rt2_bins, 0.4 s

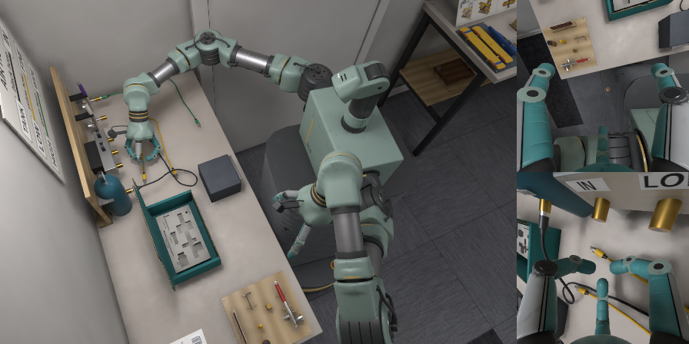R 628 -201 49, 17 58 -80, -13 -79 -60, 23, tips 0 -20 132, 17 10 133, -17 10 133. L 247 228 332, 17 1 -99, 44 -90 7, 142, tips 0 82 147, 71 -41 147, -71 -41 147. Base. Camera 474 484 1166, -17 -44 -88, -96 26 6

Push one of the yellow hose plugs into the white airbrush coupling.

0 128 129 128 128 128 128 214 128 128 128 128 128 128 128 128 128 128 128 128 128 128 128 0 128 128 128 128 128 128 128 128 128 128 128 128
